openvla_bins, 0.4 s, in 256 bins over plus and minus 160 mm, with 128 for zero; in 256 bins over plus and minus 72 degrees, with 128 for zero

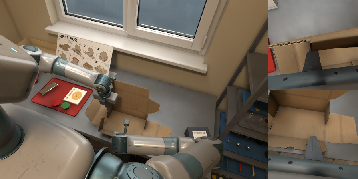R -17 258 1008, 16 14 98, 94 28 -19, 0. L -148 115 1095, 2 56 83, 94 28 -21, 0. Base. Camera 968, 5 -68 -73

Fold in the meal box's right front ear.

150 102 96 112 122 132 0 128 128 128 128 128 128 0 128 128 128
